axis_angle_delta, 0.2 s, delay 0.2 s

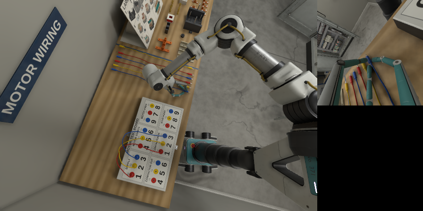R 328 -395 13, -77 -2 -64, 64 1 -77, 17, tips 0 -16 200, 13 5 198, -14 5 198. Base. Camera 565 -60 847, -10 -25 -96, -99 -7 12

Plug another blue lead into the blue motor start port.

position: -0.2 -0.1 -0.2; rotation: 0.27 0.22 -0.94 0.1; gripper: 1.2; thumb: 0.0 -0.4 0.0; index: -2.2 -0.9 -0.9; middle: 2.2 -0.9 -0.9
base: 0.0 0.0 0.0
